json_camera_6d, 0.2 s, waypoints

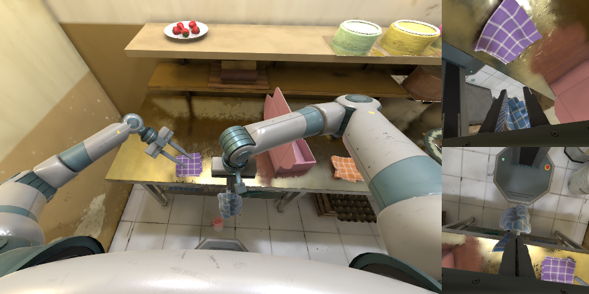R 37 144 596, 0 58 82, -100 -3 2, 2. L -155 62 727, 70 57 43, 50 -82 28, 34. Base. Head 3 54. Camera 761, 0 -58 -81
{"right": {"position": [0.037, 0.144, 0.596], "rotation": [-0.033, 0.815, -0.579, -0.999, -0.029, 0.016], "gripper": 0.002}, "left": {"position": [-0.155, 0.062, 0.727], "rotation": [-0.515, -0.024, 0.857, 0.501, -0.819, 0.278], "gripper": 0.034}, "base": [0.000, 0.000, 0.000], "head": [0.050, 0.948]}

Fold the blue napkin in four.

{"right": {"position": [0.037, 0.144, 0.596], "rotation": [-0.034, 0.813, -0.581, -0.999, -0.030, 0.016], "gripper": 0.000}, "left": {"position": [-0.155, 0.062, 0.727], "rotation": [-0.515, -0.024, 0.857, 0.501, -0.819, 0.278], "gripper": 0.034}, "base": [0.000, 0.000, 0.000], "head": [0.050, 0.948]}
